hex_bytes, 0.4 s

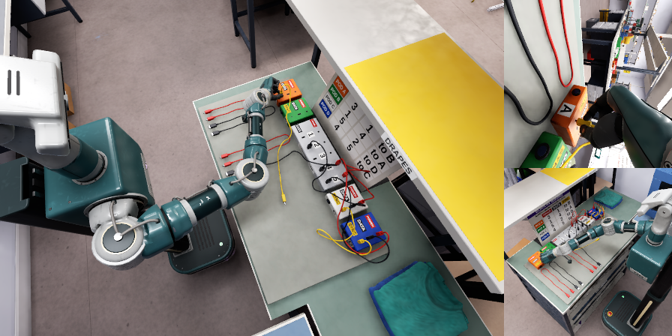R 77 830 685, 75 60 27, -35 3 94, 0, tips 14 38 123, 16 58 124, 7 45 63, -10 43 56, -22 42 51. Base. Camera 1723, -5 92 38, 100 5 0

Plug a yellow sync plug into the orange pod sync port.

82C7F1820800800800FFF80F80E7FE800800800800800800800800800800800800800800800
